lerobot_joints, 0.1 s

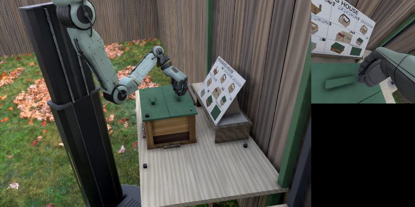R joints -88 10 105 -38 -104 66, 219 467 262, 1 -1 -100, 99 14 1, 11, tips 20 37 149, 31 66 150, 8 70 151, -13 52 67. Torso joints 825. Base. Camera 944 -545 897, -59 64 -49, 77 63 -9
{"j1.pos": -87.6, "j2.pos": 10.0, "j3.pos": 104.7, "j4.pos": -38.0, "j5.pos": -103.9, "j6.pos": 66.5, "grip.pos": 10, "thumb_x.pos": 20.0, "thumb_y.pos": 37.4, "thumb_z.pos": 148.8, "index_x.pos": 30.7, "index_y.pos": 65.5, "index_z.pos": 149.6, "middle_x.pos": 8.0, "middle_y.pos": 70.5, "middle_z.pos": 150.5, "ring_x.pos": -13.3, "ring_y.pos": 52.2, "ring_z.pos": 66.9, "t1.pos": 825.0, "forward.pos": 0.0, "left.pos": 0.0, "turn_left.pos": 0.0}

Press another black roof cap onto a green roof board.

{"j1.pos": -90.6, "j2.pos": 14.1, "j3.pos": 99.2, "j4.pos": -36.7, "j5.pos": -101.0, "j6.pos": 65.4, "grip.pos": 0, "thumb_x.pos": 20.7, "thumb_y.pos": 52.8, "thumb_z.pos": 144.6, "index_x.pos": 28.9, "index_y.pos": 58.9, "index_z.pos": 146.9, "middle_x.pos": 7.5, "middle_y.pos": 60.5, "middle_z.pos": 146.4, "ring_x.pos": -13.3, "ring_y.pos": 52.2, "ring_z.pos": 66.8, "t1.pos": 825.0, "forward.pos": 0.0, "left.pos": 0.0, "turn_left.pos": 0.0}
